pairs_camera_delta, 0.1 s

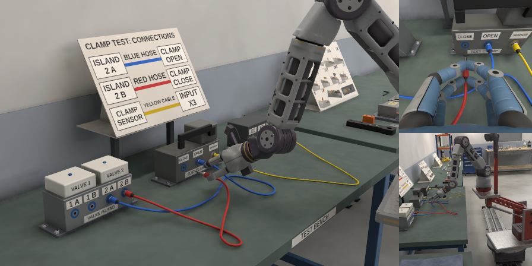R 33 107 1473, -65 36 67, 64 -22 74, 0, tips 18 -4 145, 18 5 146, -18 9 147, -18 -9 147. Base. Camera 620, 1 -95 -31

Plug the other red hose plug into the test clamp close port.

position x=-14 y=-4 z=+10 rotation rx=-0.5 ry=+0.1 rz=-0.5 thumb thumb_x=+0 thumb_y=+33 thumb_z=-25 index index_x=+0 index_y=-46 index_z=-41 middle middle_x=+0 middle_y=-49 middle_z=-43 ring ring_x=+0 ring_y=+49 ring_z=-42 | base forward=+0 left=+0 turn_left=+0.0
